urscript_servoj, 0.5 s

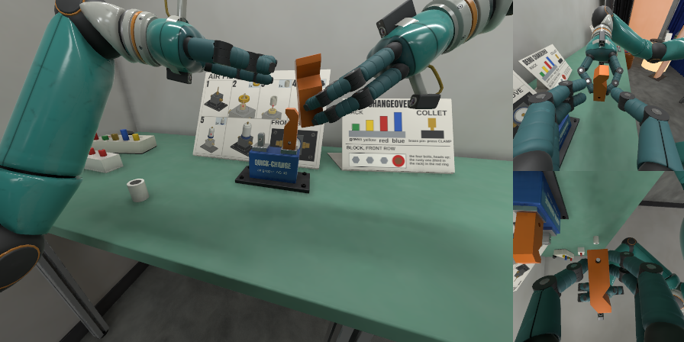R joints 72 18 -28 72 98 -90 -146, 459 103 190, -34 74 -57, -91 -41 2, 22, tips 0 -20 145, 12 19 146, -12 19 146. L joints 27 23 24 123 89 -88 60, 431 177 240, 41 -89 -21, -91 -42 0, 35, tips 0 27 145, 12 -25 146, -12 -26 147. Torso joints 480. Base. Head 30 26. Camera 188 46 216, 78 45 -43, 50 -87 0
servoj([1.2541, 0.3104, -0.4974, 1.2549, 1.7093, -1.5680, -2.5534]) # right
rq_move(211) # right
set_thumb([0.000, -0.020, 0.145]) # right
set_index([0.012, 0.019, 0.146]) # right
set_middle([-0.012, 0.019, 0.146]) # right
servoj([0.4748, 0.4047, 0.4205, 2.1451, 1.5511, -1.5325, 1.0388]) # left
rq_move(185) # left
set_thumb([0.000, 0.027, 0.145]) # left
set_index([0.012, -0.025, 0.146]) # left
set_middle([-0.012, -0.026, 0.147]) # left
set_torso([0.480])
set_base([0.000, 0.000, 0.0000])
set_head([0.5249, 0.4486])

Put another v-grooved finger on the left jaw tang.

servoj([1.2559, 0.2896, -0.4888, 1.2472, 1.7177, -1.5575, -2.5752]) # right
rq_move(241) # right
set_thumb([0.000, 0.007, 0.131]) # right
set_index([0.012, -0.003, 0.137]) # right
set_middle([-0.012, -0.003, 0.138]) # right
set_middle([-0.012, -0.025, 0.146]) # left
set_base([0.000, 0.000, -0.0003])
